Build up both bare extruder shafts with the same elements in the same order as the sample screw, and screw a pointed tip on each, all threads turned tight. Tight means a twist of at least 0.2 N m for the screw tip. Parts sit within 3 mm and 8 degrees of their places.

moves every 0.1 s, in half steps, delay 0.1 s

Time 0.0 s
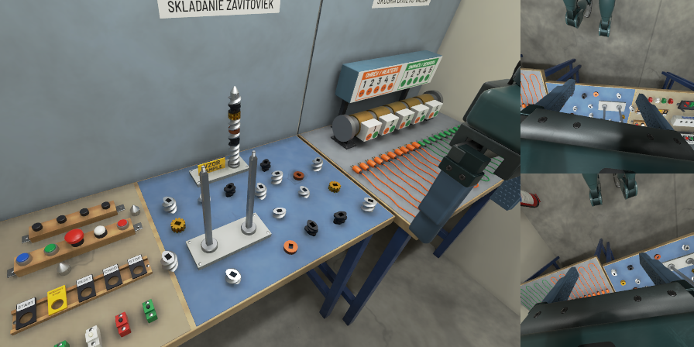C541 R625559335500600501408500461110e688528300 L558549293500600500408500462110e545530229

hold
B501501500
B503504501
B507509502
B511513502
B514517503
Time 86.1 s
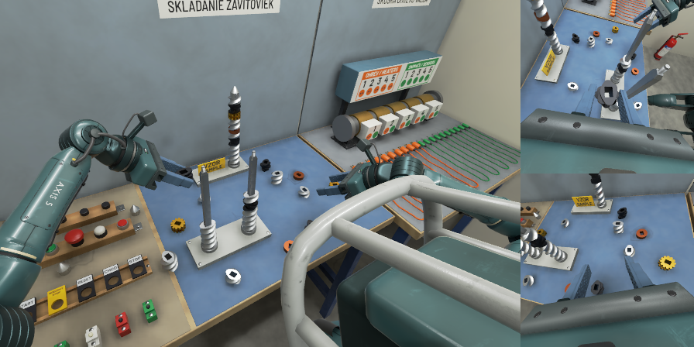C541 R557627391441564549564500577062e657609336 L468604367568564536546501411039e427595277

L508442436500520500500
L511460454500514500500
L510480477
L503492492
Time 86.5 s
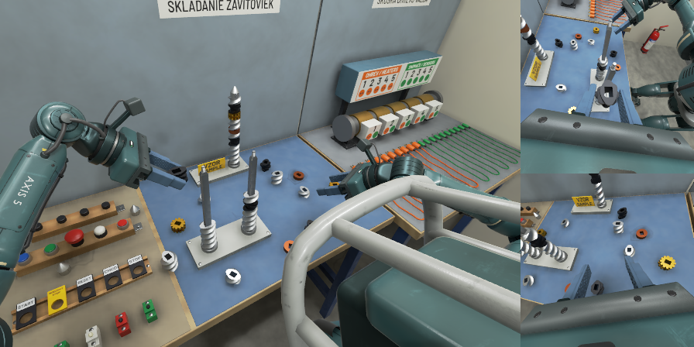C541 R557627391441564549564500577062e657609336 L470594354572564527535501406039e425592272

hold
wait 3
L501500502
hold
hold
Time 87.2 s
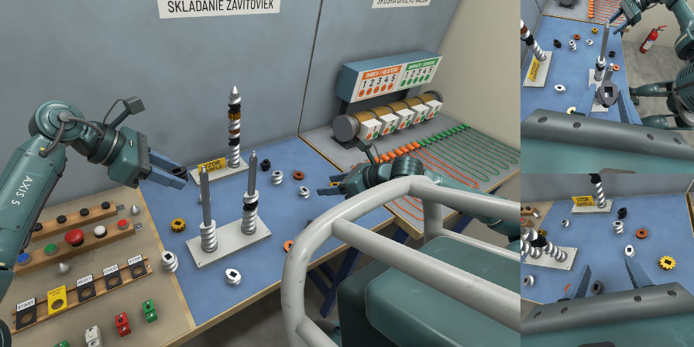C541 R557627391441564549564500577062e657609336 L470593354572564527535500406039e425591272

hold
L510480504500502500500
L523462508e518472518
L538454513500502500500e524468527
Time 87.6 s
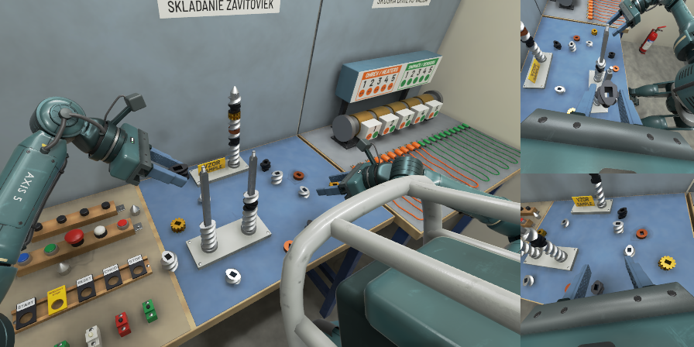C541 R557627391441564549564500577062e657609336 L471591355572564526534500406039e426591273

L544462517500502500500e526472526
L544480517
L541498516
L524512512
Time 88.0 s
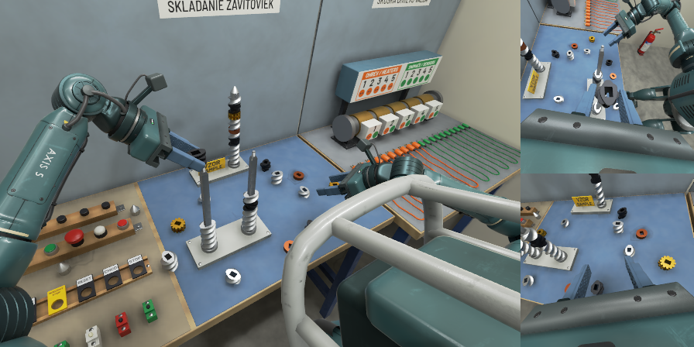C541 R557627391441564549564500577062e657609336 L480584358572564525533500405039e431585278

L510522504
L502526499
L500524500
L500524500
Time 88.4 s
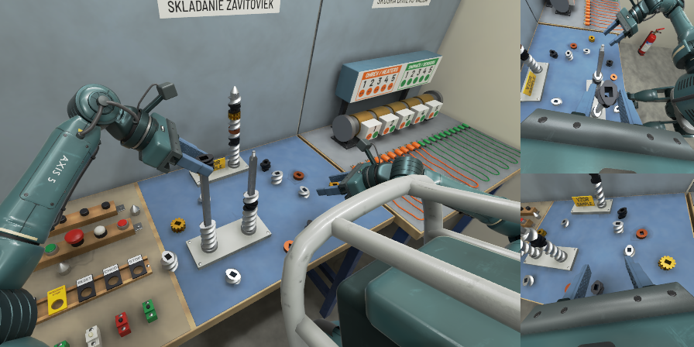C541 R557627391441564549564500577062e657609336 L483589359572564525533500406039e430587279

L500528500
L502542499
L503558501
L504578500
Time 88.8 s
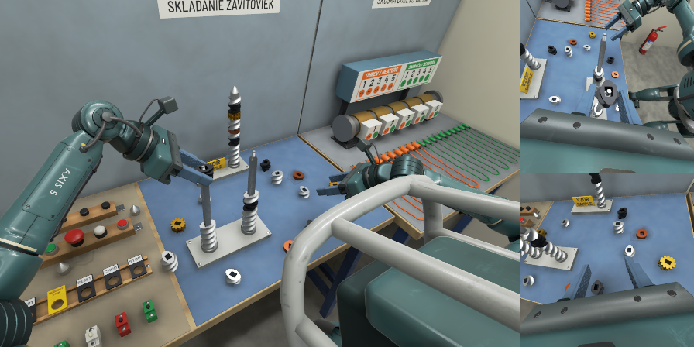C541 R557627391441564549564500577062e657609336 L482598359572564526533500406039e427592277

L504596500
L504606500e483542485
L504604498
L504596498
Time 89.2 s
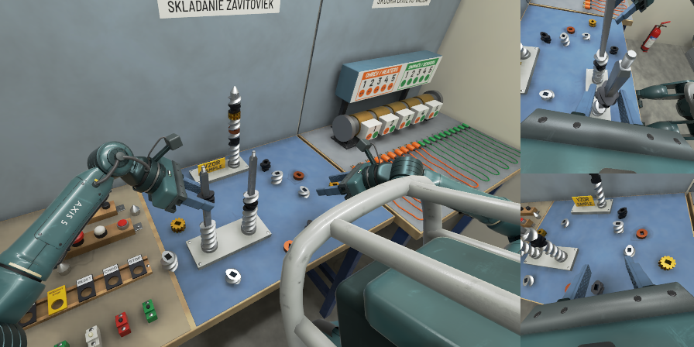C541 R557627391441564549564500577062e657609336 L482619359572564526533501406039e424601274

L504584498
L504560498
L504538498
L504516498
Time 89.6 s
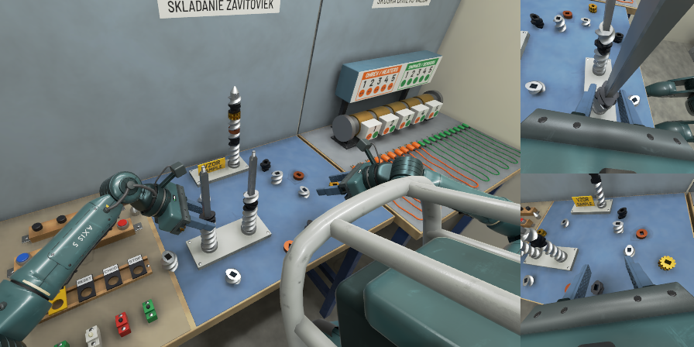C541 R557627391441564549564500577062e657609336 L482632359572564526533501406039e423607273

L504510498
L504510498498502501500
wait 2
L504510498498502501523
hold
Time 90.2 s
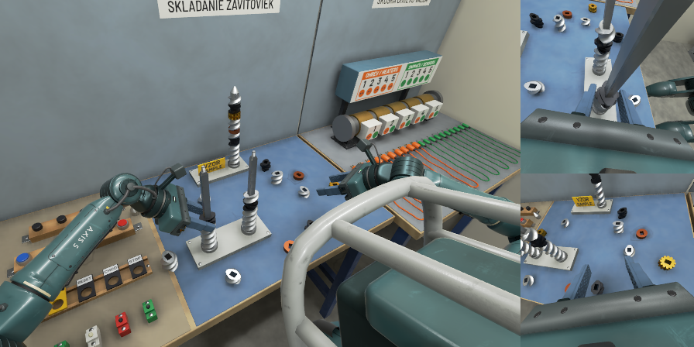C541 R557627391441564549564500577062e657609336 L482632359573564526533501406040e422607273

L502502499
hold
hold
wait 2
L480494493
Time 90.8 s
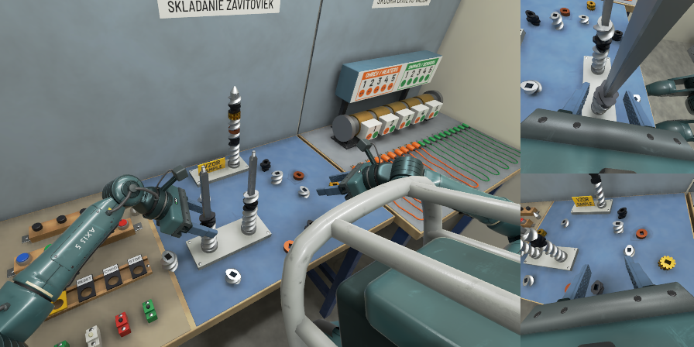C541 R557627391441564549564500577062e657609336 L483633359573564525532500405062e423608274

L460490482
L446492464500498500500
L449500450500496500500
L472516436500496500500
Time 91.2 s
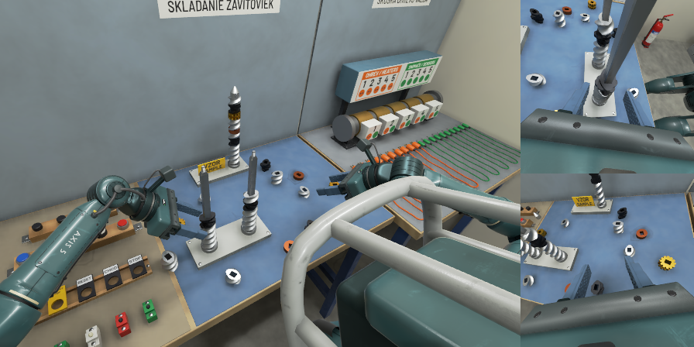C541 R557627391441564549564500577062e657609336 L476632355572564526533500406062e420608268

L504528431500494500500
L539538436500494500500e485504437
L564544446498494501500
L579544465498494501500
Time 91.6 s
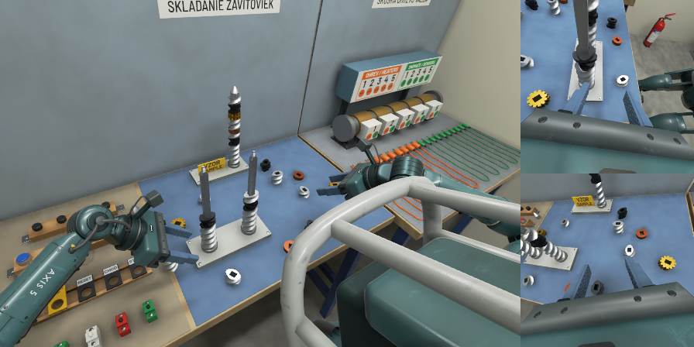C541 R557627391441564549564500577062e657609336 L476637341571564529537501407062e416610254

L585542485499494498500
L571534494499496498500
L549524497
L525512498500498500500
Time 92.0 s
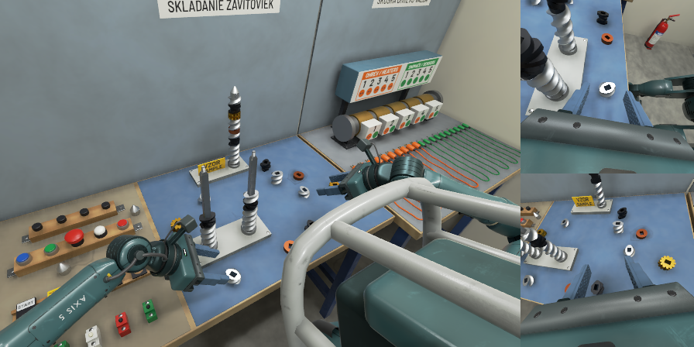C541 R557627391441564549564500577062e657609336 L493646337570564531541500409062e416611255

hold
hold
hold
L507514506
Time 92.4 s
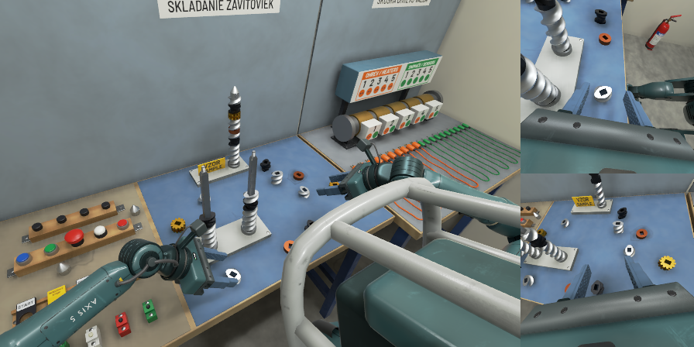C541 R557627391441564549564500577062e657609336 L495647337570564532542500409062e416611256

L515530511
L518542512
L515544509
L509538505
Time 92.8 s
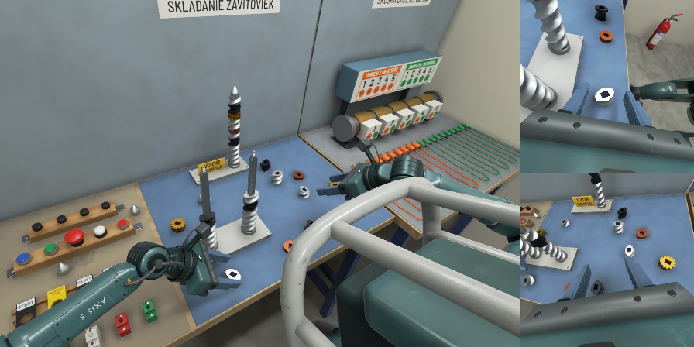C541 R557627391441564549564500577062e657609336 L498653338570564532542500409062e417614259

L503530503
L500516500501500502500
hold
hold
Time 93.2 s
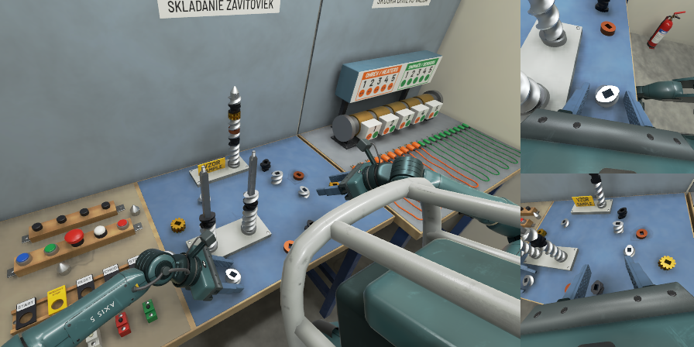C541 R557627391441564549564500577062e657609336 L499659339570564532542500409062e417616260

L500502500498500501460
L500502500498500501460
L500502500499500498460
L503502497499500498460
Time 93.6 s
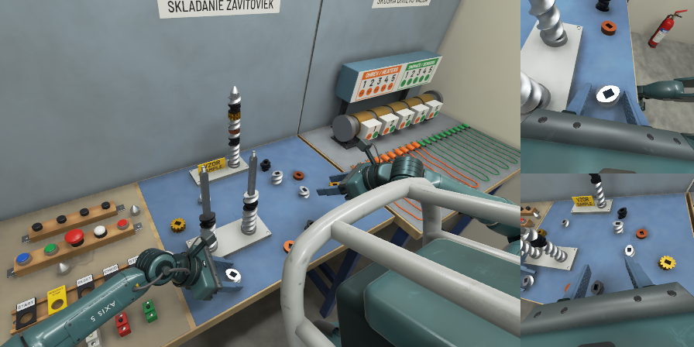C541 R557627391441564549564500577062e657609336 L499659340569564532542501409046e417616261

L503502497498500501460
L501502497498502501490
L502502499500502500490
L500502500500500500490
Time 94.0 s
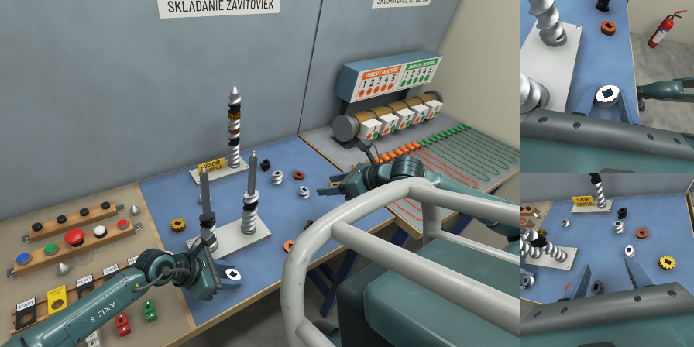C541 R557627391441564549564500577062e657609336 L499659339570564532541500409039e417616261

hold
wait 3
L500478500498498501500
L496450502498496501500
L490422506500486500500e497452488
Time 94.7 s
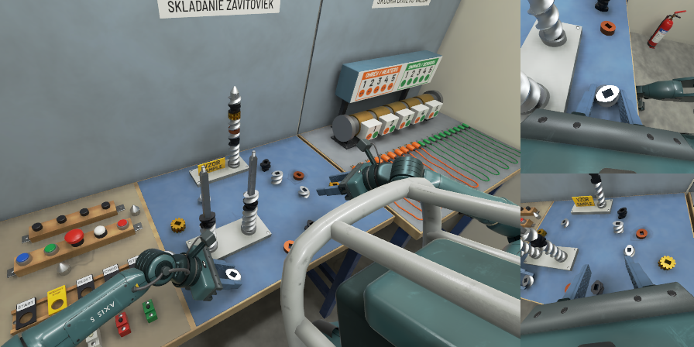C541 R557627391441564549564500577062e657609336 L499658339570564532542500409039e417616260

L485410511502476499500
L479414513502468499500
L477426512500464500500
L475430512500460500500
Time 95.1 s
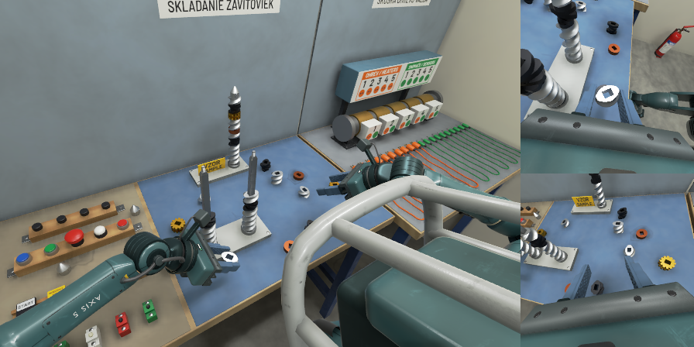C541 R557627391441564549564500577062e657609336 L495638341562564545558500419039e416603255

L475430512501460502500
L475428512500462500500
L475428512500462500500
L476428510500460500500
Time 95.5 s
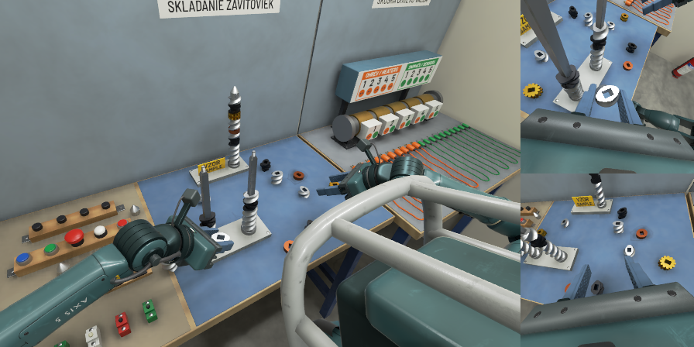C541 R557627391441564549564500577062e657609336 L491625343549564559577500436039e417595252

L476428510500460500500e514446492
L475430508500462500500e517446493
L473432509500462500500
L473432509500462500500
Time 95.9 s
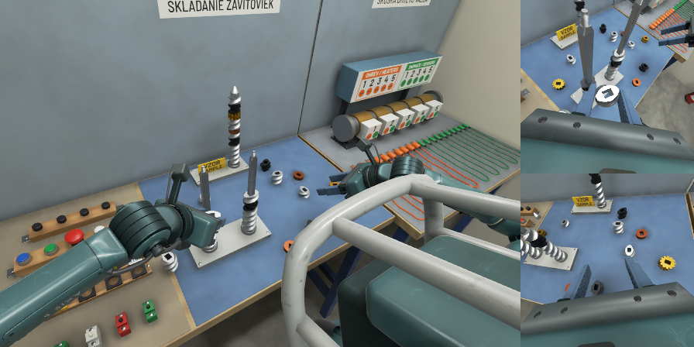C541 R557627391441564549564500577062e657609336 L485608345528564571593500463039e421582250

L475436508501464502500
L481448506501470502500
L486462503500478500500
L492480501500488500500
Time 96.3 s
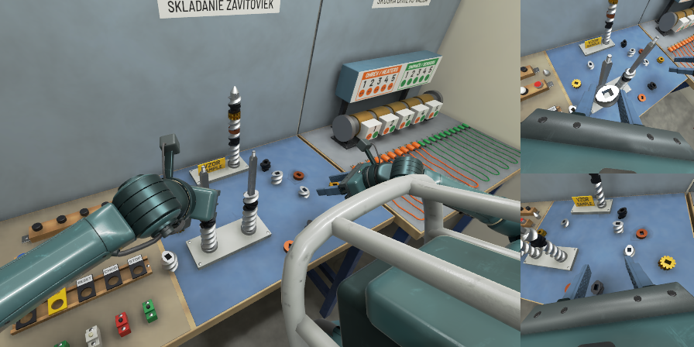C541 R557627391441564549564500577062e657609336 L481597346512564576599500484039e424576251

L496494502
hold
hold
hold
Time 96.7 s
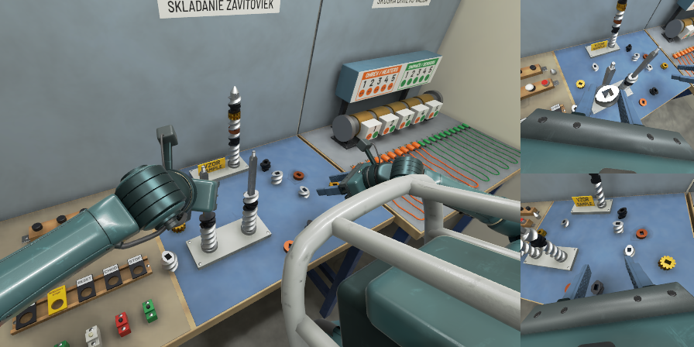C541 R557627391441564549564500577062e657609336 L480594347508564576599500490039e425574251

hold
L502480510
L503458523
L504450535500498500500
L505458543e526474532
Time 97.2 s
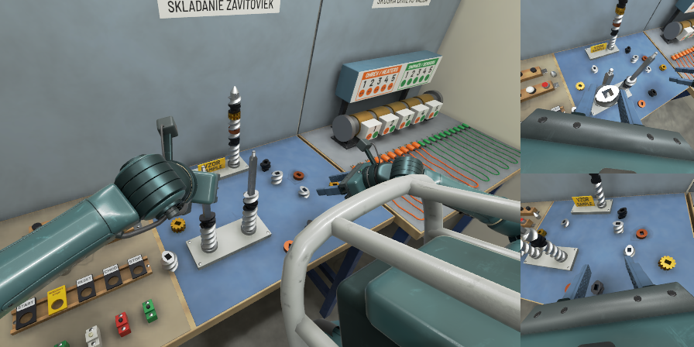C541 R557627391441564549564500577062e657609336 L480590349508564576599500490039e426572253

L506476547
L505496543
L503514529
L501524513
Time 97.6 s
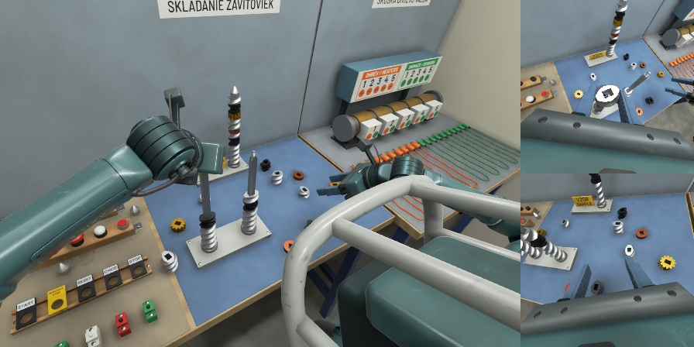C541 R557627391441564549564500577062e657609336 L481585358507565576600500490039e431569260

L500526500
L499526498
L500526500
L500532500
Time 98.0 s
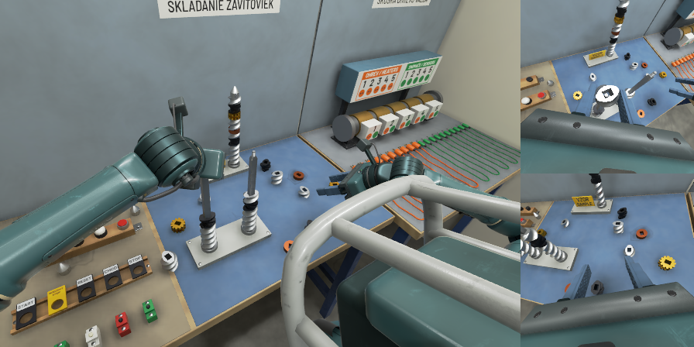C541 R557627391441564549564500577062e657609336 L481591360507564576600500490039e430571262

L500548500
L500568500e489516500
L500588500
L501600497
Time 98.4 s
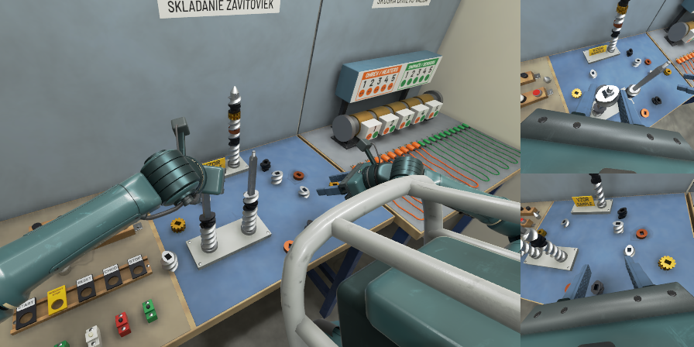C541 R557627391441564549564500577062e657609336 L481600360507564576600500491039e428574262

L501600497
L502588499
L502562499e495520509
L502540499
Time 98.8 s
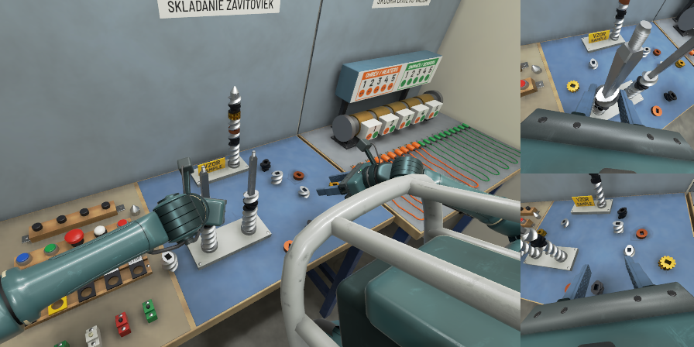C541 R557627391441564549564500577062e657609336 L481620360507564576600500491039e425581264

L501516497
hold
hold
L501508497498500501523
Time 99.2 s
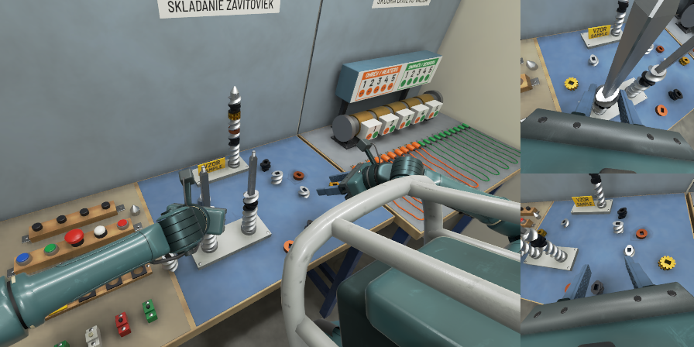C541 R557627391441564549564500577062e657609336 L481625360508564577600500490039e425583264

hold
hold
L498498501
hold
